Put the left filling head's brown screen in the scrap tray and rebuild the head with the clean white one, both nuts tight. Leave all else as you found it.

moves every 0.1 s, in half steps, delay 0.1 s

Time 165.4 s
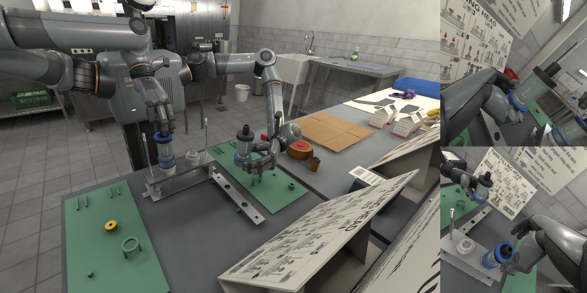C534 R459567381500600500555500417068t516505624i527589625m506589625r487540567e373508350 L523590372403521485485500599046t516486623i526423624m506424624r486457556e550537477

R496512499
R496520499 Lt505481497m499508498
R498526500
R498526500t501504500i499494500m500495500
R498524500
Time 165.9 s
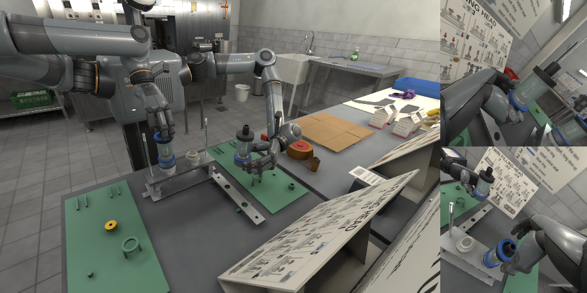C534 R459572381500600500555501417068t516505624i527589625m506589625r487540567e373510349 L523590372403521485485500599046t517486624i526423624m506424624r486457556e550537477

R498516502t500505500m500495500
Rt500504500i499495500m500495500
R500500500t500504500i499495500m500495500
Rt500504500i500495500m500494500
Rt500504500i500495500m500494500 Lt502481497m499508498
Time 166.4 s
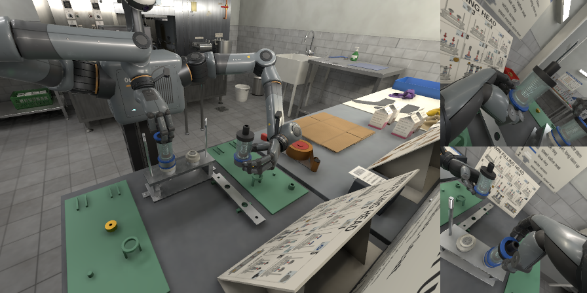C534 R459574381500600500555500417053t517511624i527580625m506581625r487540567e374511348 L523590372403521485485500599046t517486624i526423624m506424624r486457556e550537477

Rt500499500i500501500m500494500
Rt500501500i500499500m500499499
Rt500506500i500498500m500499499r500500499
Rt500509500i500497500m500499499r500500497
Ri500497500m500497500
